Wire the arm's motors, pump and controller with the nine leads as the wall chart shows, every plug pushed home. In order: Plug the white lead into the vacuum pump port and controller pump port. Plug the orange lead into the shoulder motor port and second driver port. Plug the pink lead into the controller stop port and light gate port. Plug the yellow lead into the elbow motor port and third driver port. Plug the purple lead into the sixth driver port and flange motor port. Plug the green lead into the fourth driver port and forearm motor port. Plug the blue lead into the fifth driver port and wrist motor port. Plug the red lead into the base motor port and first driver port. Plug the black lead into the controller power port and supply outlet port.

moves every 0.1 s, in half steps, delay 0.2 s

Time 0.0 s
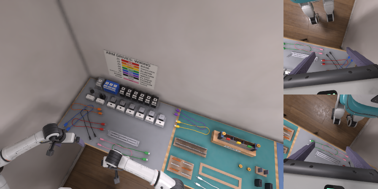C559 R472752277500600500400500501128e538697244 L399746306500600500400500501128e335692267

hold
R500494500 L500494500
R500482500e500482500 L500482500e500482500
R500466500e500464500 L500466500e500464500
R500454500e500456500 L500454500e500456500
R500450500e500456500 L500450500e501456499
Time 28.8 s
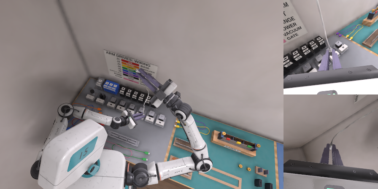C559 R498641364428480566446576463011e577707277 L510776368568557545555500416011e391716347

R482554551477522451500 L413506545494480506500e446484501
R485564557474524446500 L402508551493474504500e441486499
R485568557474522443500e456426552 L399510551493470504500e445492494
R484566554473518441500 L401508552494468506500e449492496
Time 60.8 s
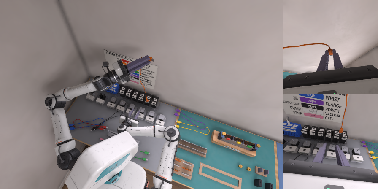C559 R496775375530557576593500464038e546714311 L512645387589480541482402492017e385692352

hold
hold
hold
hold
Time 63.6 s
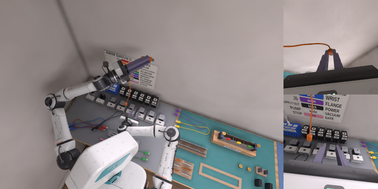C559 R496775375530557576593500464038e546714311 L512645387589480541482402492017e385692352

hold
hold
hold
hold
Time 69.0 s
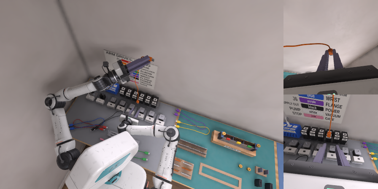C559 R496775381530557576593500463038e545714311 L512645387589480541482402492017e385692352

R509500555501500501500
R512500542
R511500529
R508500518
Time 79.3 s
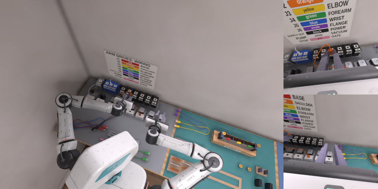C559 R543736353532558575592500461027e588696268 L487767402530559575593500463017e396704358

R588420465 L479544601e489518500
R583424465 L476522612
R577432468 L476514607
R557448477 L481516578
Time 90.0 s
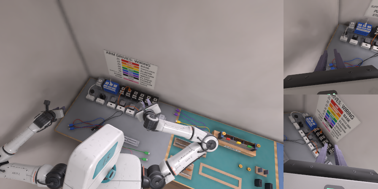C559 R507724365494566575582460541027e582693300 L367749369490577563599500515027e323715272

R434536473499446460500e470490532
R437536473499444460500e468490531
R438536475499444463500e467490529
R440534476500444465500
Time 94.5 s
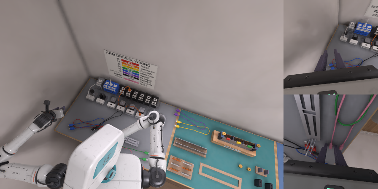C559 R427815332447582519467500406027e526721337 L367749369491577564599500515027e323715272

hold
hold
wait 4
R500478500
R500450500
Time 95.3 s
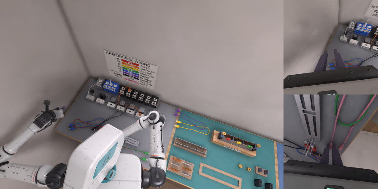C559 R427815332447582519467500406011e526721337 L367749369491577564599500515027e323715272

R500416503499504504500
R499390501495508509500
R497376503491514516500
R493374504486520520500e545438482
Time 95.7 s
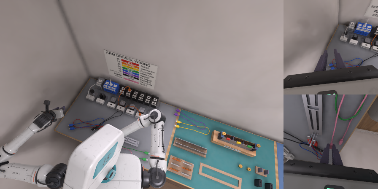C559 R427801332445581520465499406011e530709336 L367749369491577564599500515027e323715272

R490372505485522524500e548448479
R490372505484524526500e553460479
R493372504481524529500e553468476
R493372504478524532500e549474475
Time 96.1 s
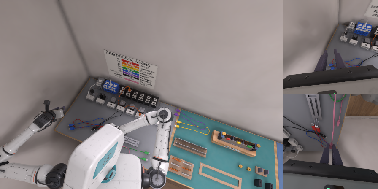C559 R426773333436574521453483414011e540697332 L367749369491577564599499515027e323715272

R490372505475524532500
R490372505474524533500
R492370506471522536500
R493370504470522538500e533490479
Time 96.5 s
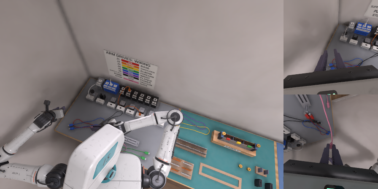C559 R424741334423559523444454431011e550692326 L367749369491577564599499515027e323715272

R492370506468520536500e526486481
R492368506468518536500e519490485
R493370504467516538500e517494488
R496370507464514538500e512494490
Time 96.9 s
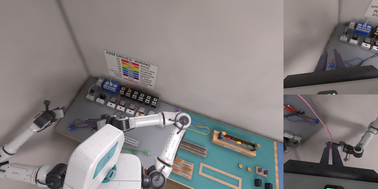C559 R422712335413542524452425454011e556690322 L367749369491577564599500515027e323715272

R500370517463512539500e510498493
R508372527464510538500e510504495
R518380542464508538500e511514500
R527388556464506538500e509524505
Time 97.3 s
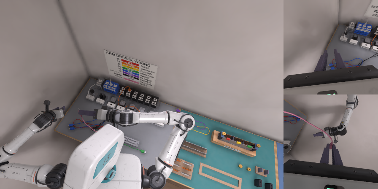C559 R423683339406523524473406482011e558689320 L367749369491577564599500515027e323715272

R539402573464502535500e507538513
R546418585466500533500
R553436595468500533500
R558452599468500531500
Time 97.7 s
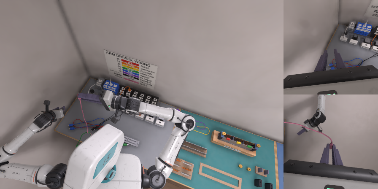C559 R429663351403506523495400506011e560696323 L367749369491577564599500515027e323715272

R559462603471498528500
R559470603474496525500
R556476598478496523500
R552478585481496520500
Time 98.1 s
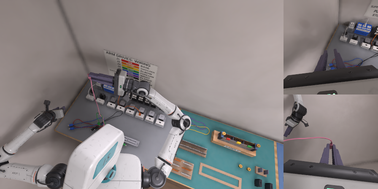C559 R444652376403488521518407532011e556709328 L367749369491577564599500515027e323715272

R537484560486498515500
R519490535493500507500
R507494515
hold
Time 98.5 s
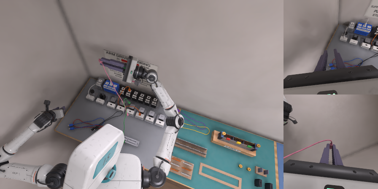C559 R453649389404480520527413542011e551713331 L367749369490577563599500515027e323715272

R500500500
hold
hold
R500500500499500501500
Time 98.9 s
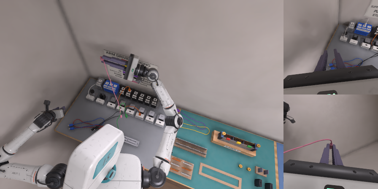C559 R453649390404479521528413541011e551713331 L367749369491577564599500515027e323715272

hold
hold
hold
hold
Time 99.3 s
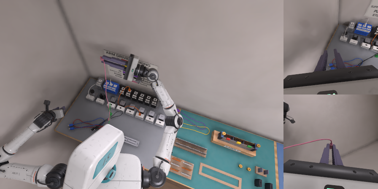C559 R453649390405479521528414542011e551713331 L367749369491577563599500515027e323715272

hold
hold
hold
hold
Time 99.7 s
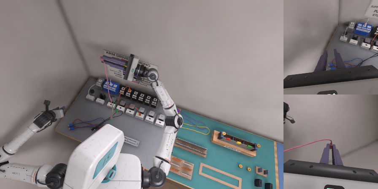C559 R453649390405479521528414542011e551713331 L367749369491577564599500515027e323715272

hold
hold
hold
hold
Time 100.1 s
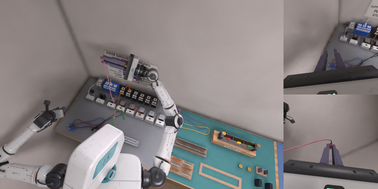C559 R453649390405479521528414542011e551713331 L367749369491577564599500515027e323715272

hold
hold
hold
hold
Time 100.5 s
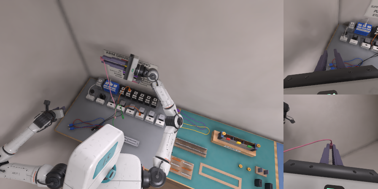C559 R453649390405479521528414542011e551713331 L367749369491577564599500515027e323715272

hold
hold
hold
hold
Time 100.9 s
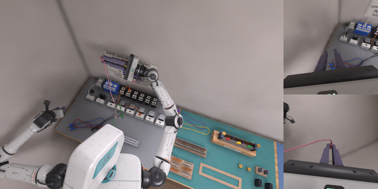C559 R453649390405479521528414542011e551713331 L367749369491577564599500515027e323715272

hold
hold
hold
hold
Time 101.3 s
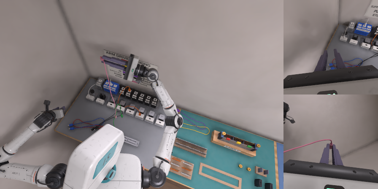C559 R453649390405479521528414542011e551713331 L367749369491577564599500515027e323715272

hold
hold
hold
hold
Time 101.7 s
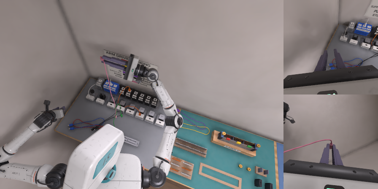C559 R453649390405479521528414542011e551713331 L367749369491577564599500515027e323715272

hold
hold
hold
hold
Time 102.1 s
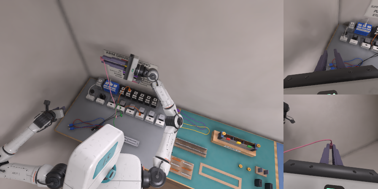C559 R453649390405479521528414542011e551713331 L367749369491577564599500515027e323715272

hold
hold
hold
hold
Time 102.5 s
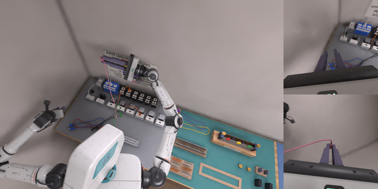C559 R453649390405479521528414542011e551713331 L367749369491577564599500515027e323715272

hold
hold
hold
L518506495500504500503
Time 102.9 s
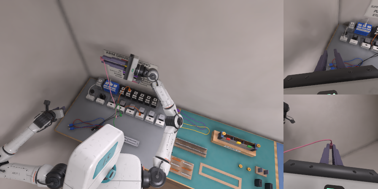C559 R453649390405479521528414542011e551713331 L367749369491577563599500515027e323715272

L541514492497508500500
L568522487496514502500
L590528483494522500500
L601532480493528502500
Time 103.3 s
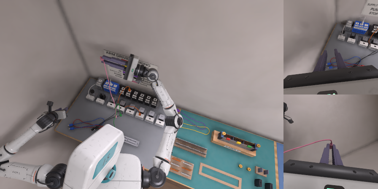C559 R453649390405479521528414542011e551713331 L378753366495578562600501507030e324713276

L603532479493530502500
L603532479494532500500e518474550
L603534479494534500500e520474552
L603532479496534499500e526474554
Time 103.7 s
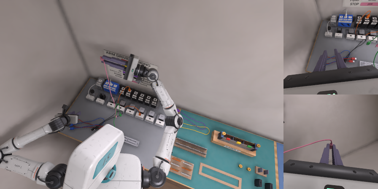C559 R453649390405479521528414542011e551713331 L397759362506581559599502487030e327707287

L603532479496534499500e530478559
L601532477497534500500e536484564
L603532476499534499500e541488567
L604532477500532497500e547492569
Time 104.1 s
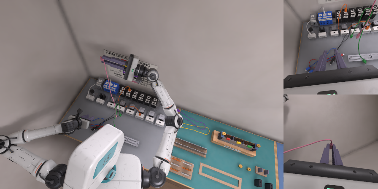C559 R453649390405479521528414542011e551713331 L420766357520582553593502462030e335702300

L600532479500528497500e554498571
L593528481500524497500e557500565
L582524484500518497500e558502558
L558518489500510497500e544504541
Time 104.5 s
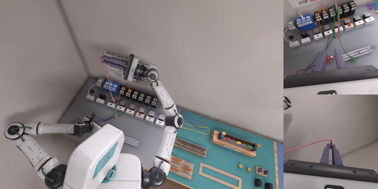C559 R453649390405479521528414542011e551713331 L444774352533582547582500442030e347701316

L535510492
L515504495
hold
hold
